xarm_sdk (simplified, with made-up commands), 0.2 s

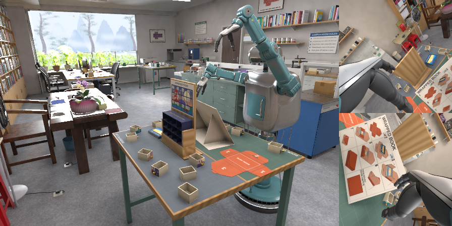R 530 -179 257, 14 -22 -97, 83 55 0, 72, tips 15 3 124, 21 90 125, 4 90 125. L 546 189 600, 0 0 -100, -100 0 0, 96, tips 15 12 123, 21 -106 124, 4 -106 125. Base. Camera 1230 1316 628, -27 -91 -30, -96 29 -3
right.set_servo_cartesian([530.4, -179.0, 256.8, -179.9, 15.2, 123.7])
right.set_gripper_position(638)
right.move_thumb(14.9, 3.2, 124.1)
right.move_index(21.1, 90.1, 125.3)
right.move_middle(4.3, 90.4, 125.3)
left.set_servo_cartesian([545.8, 188.8, 599.6, -179.8, 0.0, -90.1])
left.set_gripper_position(850)
left.move_thumb(15.2, 12.0, 123.1)
left.move_index(21.2, -105.7, 124.2)
left.move_middle(4.1, -106.2, 125.3)
base.move(0.0, 0.0, 0.0)

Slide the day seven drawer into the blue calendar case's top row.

right.set_servo_cartesian([529.5, -177.2, 258.0, -179.9, 15.3, 123.7])
right.set_gripper_position(640)
right.move_thumb(15.4, 3.0, 124.9)
right.move_index(21.0, 90.5, 125.9)
right.move_middle(4.3, 90.6, 125.3)
left.set_servo_cartesian([544.6, 191.1, 600.3, -179.7, -0.2, -90.1])
base.move(-10.3, 19.7, -1.1)
